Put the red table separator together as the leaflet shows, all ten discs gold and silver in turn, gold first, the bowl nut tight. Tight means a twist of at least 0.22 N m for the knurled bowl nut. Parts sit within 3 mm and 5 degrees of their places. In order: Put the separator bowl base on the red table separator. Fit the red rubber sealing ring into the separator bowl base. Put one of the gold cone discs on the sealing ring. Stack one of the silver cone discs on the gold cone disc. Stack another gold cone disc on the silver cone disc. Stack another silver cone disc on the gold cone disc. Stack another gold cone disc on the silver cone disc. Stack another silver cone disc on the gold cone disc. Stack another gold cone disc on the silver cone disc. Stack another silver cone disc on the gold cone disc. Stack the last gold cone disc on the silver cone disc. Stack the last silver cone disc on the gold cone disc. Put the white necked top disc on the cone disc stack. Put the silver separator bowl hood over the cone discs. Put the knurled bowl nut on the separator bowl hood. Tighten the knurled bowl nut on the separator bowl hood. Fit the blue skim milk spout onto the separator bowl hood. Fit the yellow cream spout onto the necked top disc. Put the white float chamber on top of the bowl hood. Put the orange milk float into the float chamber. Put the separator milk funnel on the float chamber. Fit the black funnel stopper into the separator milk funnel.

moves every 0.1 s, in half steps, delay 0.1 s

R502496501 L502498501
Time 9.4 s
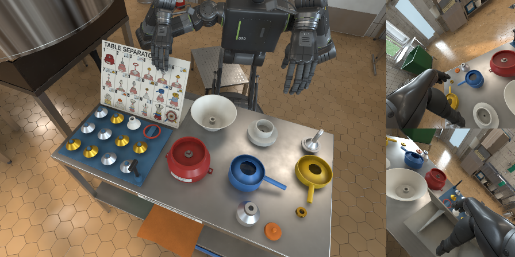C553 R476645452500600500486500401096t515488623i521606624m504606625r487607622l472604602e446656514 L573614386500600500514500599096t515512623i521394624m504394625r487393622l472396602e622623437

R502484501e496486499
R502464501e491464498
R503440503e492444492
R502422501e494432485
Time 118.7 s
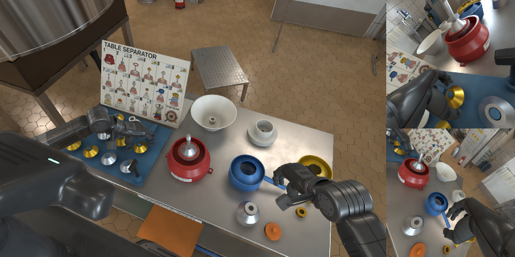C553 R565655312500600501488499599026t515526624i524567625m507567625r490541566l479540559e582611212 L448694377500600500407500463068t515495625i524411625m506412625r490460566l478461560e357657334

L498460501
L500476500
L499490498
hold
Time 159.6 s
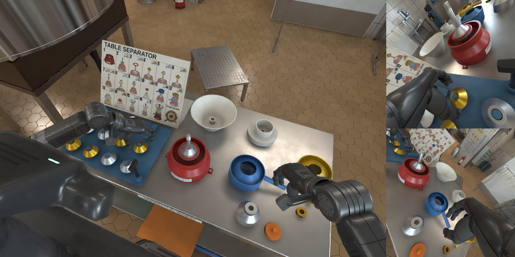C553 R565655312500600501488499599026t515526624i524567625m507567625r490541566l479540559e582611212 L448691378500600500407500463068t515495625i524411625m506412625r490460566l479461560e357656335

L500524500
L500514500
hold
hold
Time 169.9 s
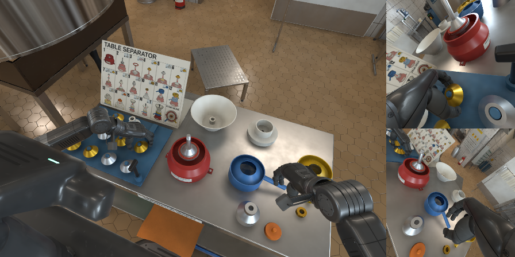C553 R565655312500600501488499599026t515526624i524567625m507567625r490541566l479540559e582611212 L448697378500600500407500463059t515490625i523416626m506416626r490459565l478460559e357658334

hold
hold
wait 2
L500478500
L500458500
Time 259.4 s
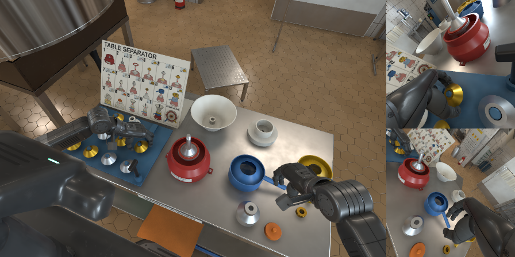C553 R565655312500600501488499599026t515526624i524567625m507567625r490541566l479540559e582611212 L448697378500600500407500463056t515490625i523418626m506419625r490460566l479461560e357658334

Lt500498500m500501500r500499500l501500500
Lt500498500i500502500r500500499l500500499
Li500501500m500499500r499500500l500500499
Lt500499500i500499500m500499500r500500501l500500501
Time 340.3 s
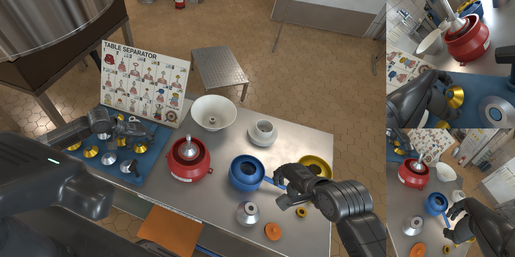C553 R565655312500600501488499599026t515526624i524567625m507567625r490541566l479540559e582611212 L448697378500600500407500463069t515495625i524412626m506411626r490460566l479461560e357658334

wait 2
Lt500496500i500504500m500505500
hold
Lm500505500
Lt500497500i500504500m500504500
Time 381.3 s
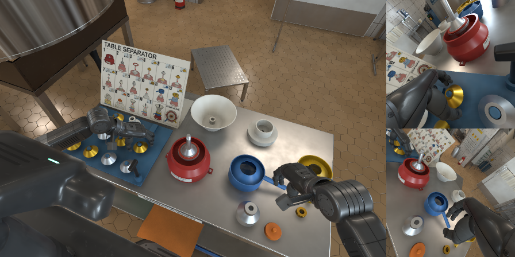C553 R565655312500600501488499599026t515526624i524567625m507567625r490541566l479540559e582611212 L448697377500600500407500463069t515496625i523412626m506412625r490460566l479461559e357658334

L499450503
L498456501
L500472500
L500490500
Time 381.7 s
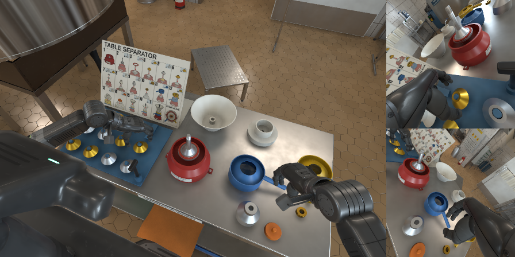C553 R565655312500600501488499599026t515526624i524567625m507567625r490541566l479540559e582611212 L448687378500600500407501463069t515496625i523412626m506412625r490460566l479461559e357655336

hold
hold
L498512501
L498526501
L499534498
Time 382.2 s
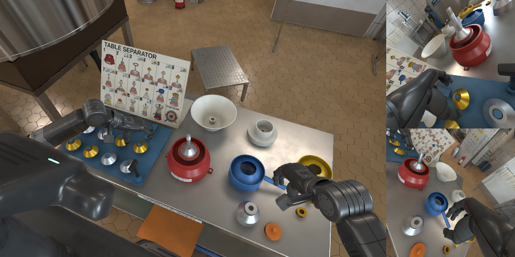C553 R565655312500600501488499599026t515526624i524567625m507567625r490541566l479540559e582611212 L448688378500600500407500463069t515496625i523412626m506412625r490460566l479461559e357655336

L500534500
L498532501500498500500
L497526499
L499514498
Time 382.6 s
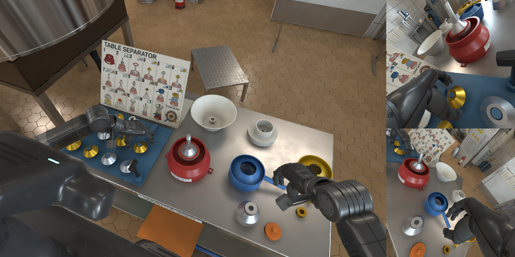C553 R565655312500600501488499599026t515526624i524567625m507567625r490541566l479540559e582611212 L448695378500600500407500463069t515496625i523412626m506412625r490460566l479461559e357658334

L500504500
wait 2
Lt500498500i500502500m500503500
Lt500496500i500504500m500505500
Lt500496500i500504500m500505500
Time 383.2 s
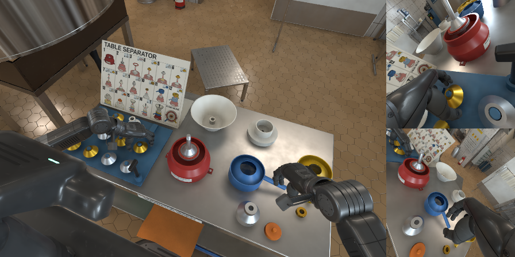C553 R565655312500600501488499599026t515526624i524567625m507567625r490541566l479540559e582611212 L448697378500600500407500462068t515495625i523412626m506412625r490460566l479461559e357658333

Lt500496500i500504500m500504500
Lt500496500i500504500
Lt500496500
Lt500498500i500501500m500502500r500500499
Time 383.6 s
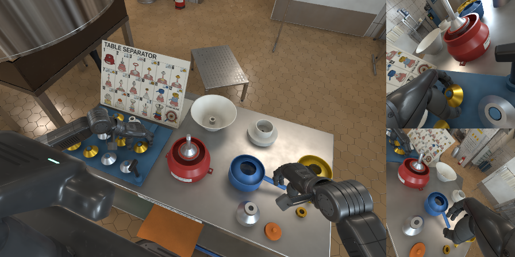C553 R565655312500600501488499599026t515526624i524567625m507567625r490541566l479540559e582611212 L448697378500600500407500462058t515491625i523418626m506418625r490460566l479461559e357658333

Lt500498500i500501500r500500498l500500499
Li501500500m500500499r499500500l500500501
Lm500499500r500500501l500500501
hold
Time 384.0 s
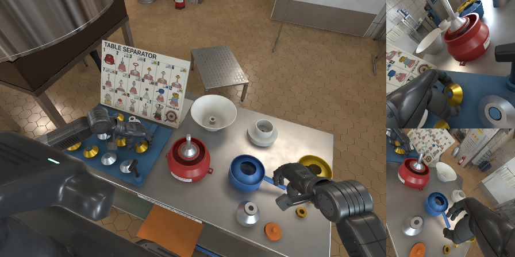C553 R565655312500600501488499599026t515526624i524567625m507567625r490541566l479540559e582611212 L448697378500600500407500462054t515488625i523419626m506419625r490460565l478461559e357658333

L500498500
Li499500500
hold
hold
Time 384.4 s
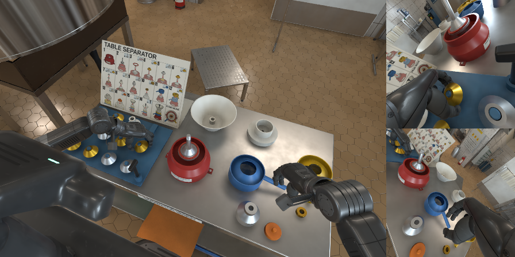C553 R565655312500600501488499599026t515526624i524567625m507567625r490541566l479540559e582611212 L448697378500600500407500462054t515488625i524419626m506418625r490460566l478461560e357658334

Lt500506500i500494500m500495500
Lt500507500i500492500m500493500
Lt500506500i500494500
hold
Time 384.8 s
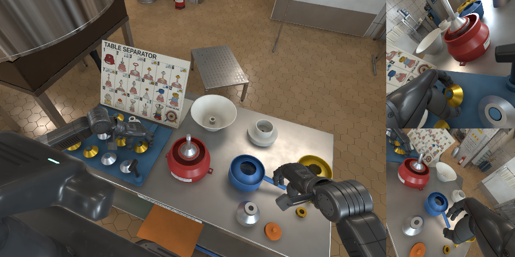C553 R565655312500600501488499599026t515526624i524567625m507567625r490541566l479540559e582611212 L448697378500600500407500462063t515492625i524414626m506414626r490460566l478461560e357658334

hold
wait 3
L498478501
L498458501
L498450501
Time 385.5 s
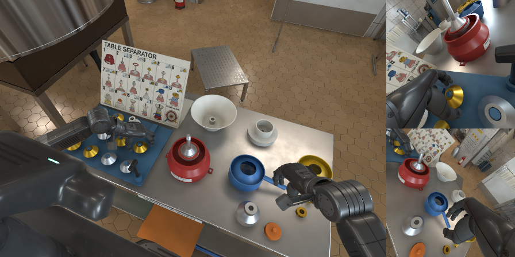C553 R565655312500600501488499599026t515526624i524567625m507567625r490541566l479540559e582611212 L448696377500600500407500462068t515495625i523411626m506411625r490460566l478461560e357658334

L500458500
L500474500
L498490501
hold
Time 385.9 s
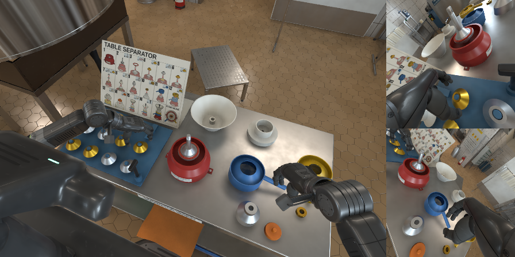C553 R565655312500600501488499599026t515526624i524567625m507567625r490541566l479540559e582611212 L448687378500600500407500462068t515495625i523411626m506411625r490460566l478461560e357655336

hold
L500512500
L500524500
L500534500499502503500
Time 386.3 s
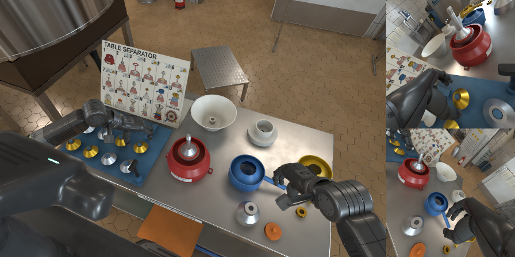C553 R565655312500600501488499599026t515526624i524567625m507567625r490541566l479540559e582611212 L448687378500600500407500462068t515495625i523411626m506411625r490460566l478461560e357655336

L498536501
L499530498
L499524498
L498514501
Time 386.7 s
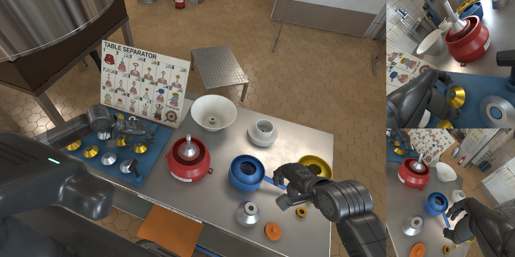C553 R565655312500600501488499599026t515526624i524567625m507567625r490541566l479540559e582611212 L448695378499600499407499463068t515495625i523411626m506411625r490460566l478461560e358658335

L498504501
hold
hold
Lt500498500i500502500m500503500
Lt500496500i500504500m500505500
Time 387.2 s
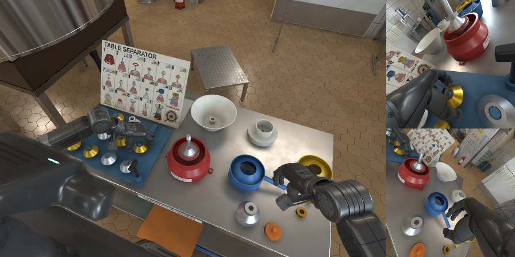C553 R565655312500600501488499599026t515526624i524567625m507567625r490541566l479540559e582611212 L448697378499600499407499463068t515495625i523412626m506412625r490460566l478461560e358658334

L501498502m500505500
Lt500496500i500504500m500504500
Lt500496500i500504500m500503500
Lt500501500i500499500m500501500
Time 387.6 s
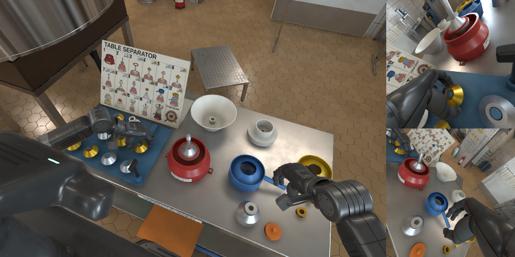C553 R565655312500600501488499599026t515526624i524567625m507567625r490541566l479540559e582611212 L448697378499600499407499463060t515491625i523416626m506417626r490460566l478461560e358658334

Lt500498500i500501500m500502500r500500499l501500499
Lm500501500r499500500l501500500
Lm500501500r500500499l500500499
Lt500498500i500502500m500501500r500500498l500500498
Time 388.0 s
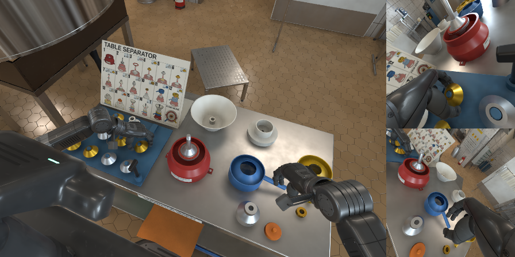C553 R565655312500600501488499599026t515526624i524567625m507567625r490541566l479540559e582611212 L448697378499600499407499463055t515489625i523418626m506419626r490460566l479461560e358658334

Lt500499500i500501500m500499500r500500501l500500501
Lm500499500r500500501l500500501
hold
hold
Lt500506500i500494500m500494500
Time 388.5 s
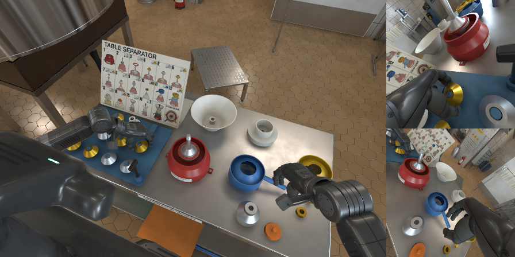C553 R565655312500600501488499599026t515526624i524567625m507567625r490541566l479540559e582611212 L448697378499600499407499463054t515488625i523419626m506419626r490460566l478461560e358658334

Lt500507500i500492500m500493500
hold
hold
Lm500499500
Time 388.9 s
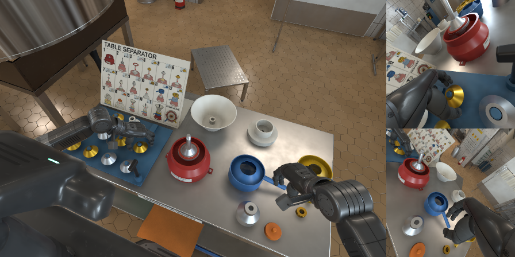C553 R565655312500600501488499599026t515526624i524567625m507567625r490541566l479540559e582611212 L448697378499600499407499463067t515494625i523412626m506412626r490460566l478461560e358658334

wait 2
L499478498
L497456499
L498450501
L500458500
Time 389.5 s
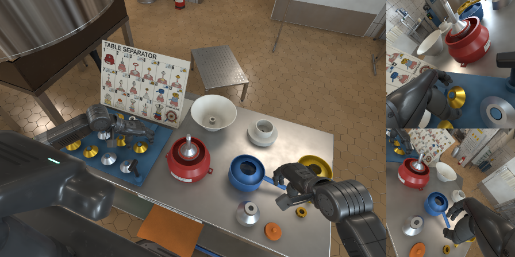C553 R565655312500600501488499599026t515526624i524567625m507567625r490541566l479540559e582611212 L448693378499600500407499463068t515495625i523411626m506411626r490460566l478461560e358657335

L500474500
hold
hold
hold
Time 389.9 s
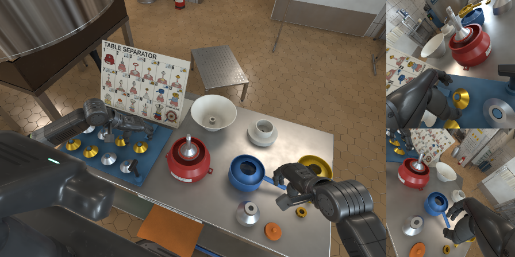C553 R565655312500600501488499599026t515526624i524567625m507567625r490541566l479540559e582611212 L448687378499600499407499463068t515495625i523411626m506411626r490460566l478461560e358655337

L498512501
L498526501502500499500
L500536500
L500536500
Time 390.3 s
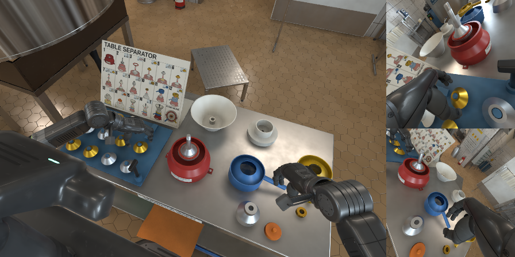C553 R565655312500600501488499599026t515526624i524567625m507567625r490541566l479540559e582611212 L448691378499600500407499463068t515495625i523411626m506411626r490460566l478461560e358656336

L499532498499500498500
L499524498
L498514501
L498504501
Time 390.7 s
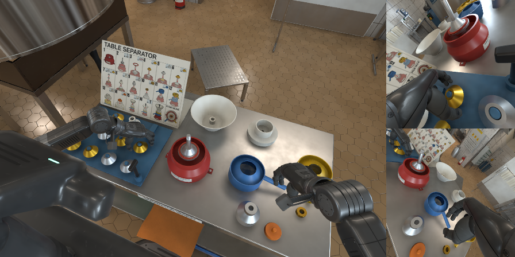C553 R565655312500600501488499599026t515526624i524567625m507567625r490541566l479540559e582611212 L448697377500600500407500463068t515495625i523411626m506411626r490460566l478461560e357658334

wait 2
Lt500498500i500501500m500503500
L500498500t500496500i500504500m500505500
Lm500505500
Lt499496500i500504500m500504500
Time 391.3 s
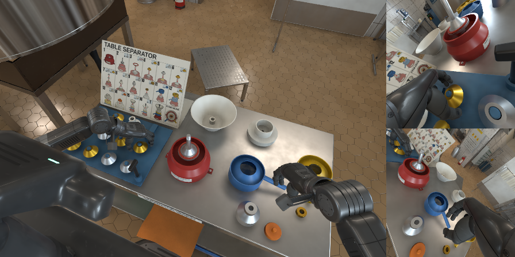C553 R565655312500600501488499599026t515526624i524567625m507567625r490541566l479540559e582611212 L448697378500600500407500463065t516493625i523413626m506414626r490460566l478461560e357658334

Li500504500m500503500
Lt500497500
Li500501500m500502500r500500499l501500499
Lt500498500r500500498l501500498
